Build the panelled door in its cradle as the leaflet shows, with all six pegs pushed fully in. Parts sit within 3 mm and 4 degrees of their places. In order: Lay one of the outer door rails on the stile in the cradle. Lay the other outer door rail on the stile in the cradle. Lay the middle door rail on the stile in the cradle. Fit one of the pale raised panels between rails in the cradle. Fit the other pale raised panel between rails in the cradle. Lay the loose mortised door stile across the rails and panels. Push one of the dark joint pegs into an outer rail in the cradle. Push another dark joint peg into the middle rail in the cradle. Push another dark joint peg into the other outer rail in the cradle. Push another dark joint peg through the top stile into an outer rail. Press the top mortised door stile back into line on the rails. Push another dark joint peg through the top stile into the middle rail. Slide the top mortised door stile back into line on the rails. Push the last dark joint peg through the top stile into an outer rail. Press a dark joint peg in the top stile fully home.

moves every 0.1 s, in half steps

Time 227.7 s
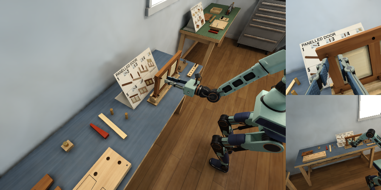C548 R545648420422513562563509577028e657572377

R552514541481530518500
R554516553477534523500
R556516558477536525500e488512495
R551514554479536527500
R550514552480536528500
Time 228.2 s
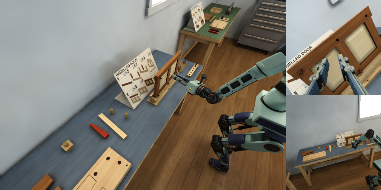C548 R558651433440512579577536553028e655574376

R550512555482536529500
R549512554482534529500
R547512550483534531500
R546512551484534534500
R544512550484534534500
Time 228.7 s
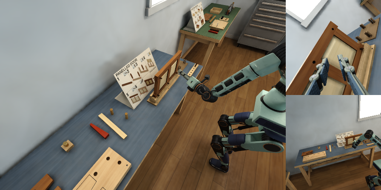C548 R573655449466513593572568517028e651577379

R544512550485532532500
R542512546486532533500
R540510546488532535500
R540510546488532535500
R540512546488532535500
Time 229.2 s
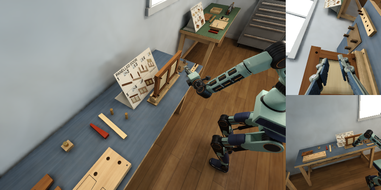C548 R583658460488517598549587491028e648579384

R539512543489532536500
R535510542491532535500
R535510542491530535500
R535512542492530536500
R531512538494530534500
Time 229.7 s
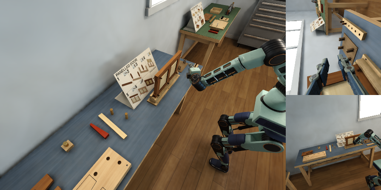C548 R593661472509526596512596473028e647580390

R518508522496518520500
hold
hold
R499500499500500500500
R500500503500502503500
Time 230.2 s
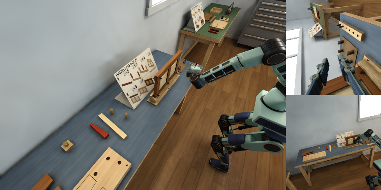C548 R596662475515529595500596471028e646581392

R512504516497514516500
R525510532493526529500
R529514539494532534500
R529514539494534537500
R529512536495532536500
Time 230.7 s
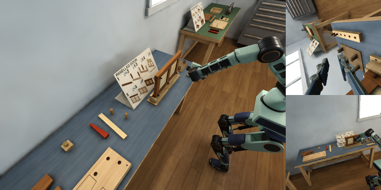C548 R601665483527538588470590470028e646581399

R529512536495532536500
R526512537495534536500
R525514535495534536500
R525514535496534534500
R525514535496534534500
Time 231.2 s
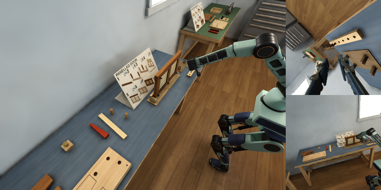C548 R609669494539554575431571484028e647581407

R522514535494534534500
R521514534495534533500
R521516534495536533500
R521516534495536533500
R521514534495536533500
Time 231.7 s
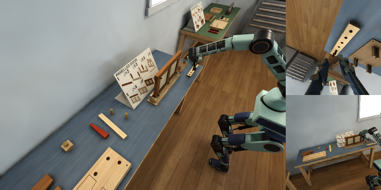C548 R615674503541570558411545509028e649581418

R519516536495536530500
R521518537495536530500
R519518536493536532500
R519516536492538530500
R519518538493540529500
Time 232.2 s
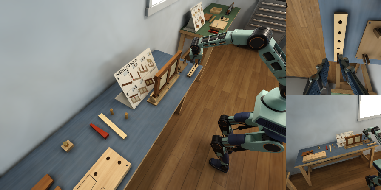C548 R621678513536585539410520539028e654583430

R519520538492538527500
R519518538492538527500
R521520540490540526500
R519522538490538526500
R521520540489538525500
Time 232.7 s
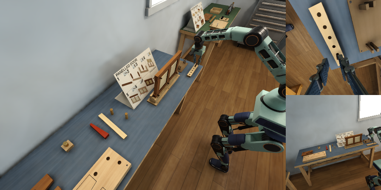C548 R625684523526594521426506567028e660587444

R519516536490536523500
R515514529493526517500
R508510518495516512500
R505506510498508506500
hold
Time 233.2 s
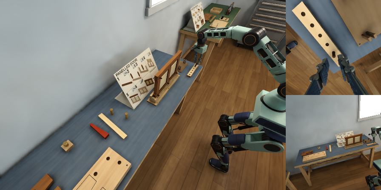C548 R629687530515598510441501581028e665592453

hold
hold
R499508501500500500493
R496518502e503508508
R496528502
R499532501501500501500
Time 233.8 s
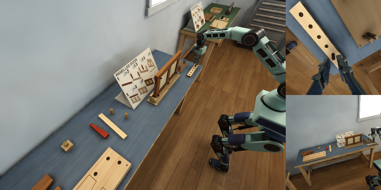C548 R628691530515598510442501581021e665593455

R497528500
R499518499
hold
R500502500
hold
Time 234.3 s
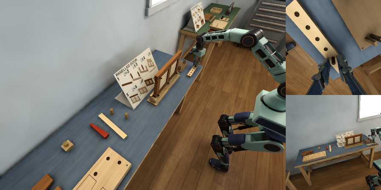C548 R628695530515598510441500581021e665594455

R500500500500500500487
hold
hold
hold
R500500500500500500497
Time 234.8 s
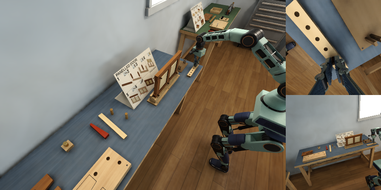C548 R628695530515598510441500581009e665594455

hold
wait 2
R500494500
R500488500
R499476499
R496466496500502503500
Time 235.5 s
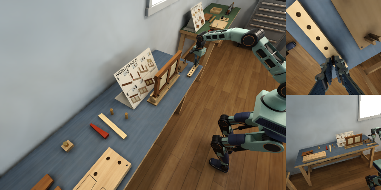C548 R628692530515598510441500581009e665593455

R486460485502506510500
R476462470504510517500
R460464451507514528500
R449466437509518535500
R446468428508522539500
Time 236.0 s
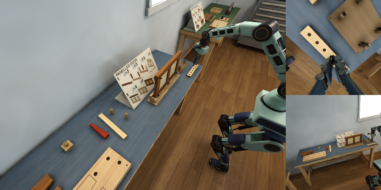C548 R620682520496599515452485587009e671577445

R445470427507522538500
R444470424505524539500
R441470419505524539500
R444472421504524538500
R443474420501524538500
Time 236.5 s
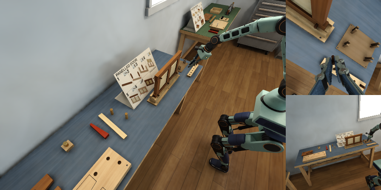C548 R604674499465590525482467593009e679562428

R444472418501524538500
R447470421501522538500
R447470421501522538500
R447470421500524540500
R444468418498522541500e515492489
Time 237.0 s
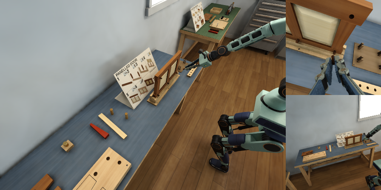C548 R589667476441572537516466593009e686556419

R447466424498522541500e502498491
R446464425500520543500e491502492
R449466434500518543500
R451464438498516544500
R453460445498514544500
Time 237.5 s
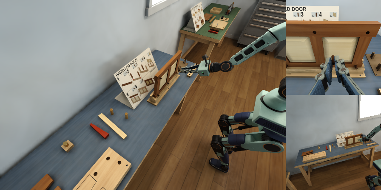C548 R575657457426546549545480587009e683557417

R458458454498512544500
R461458466498510541500
R465464482499508534500
R466472496500504527500
R473484506501502517500
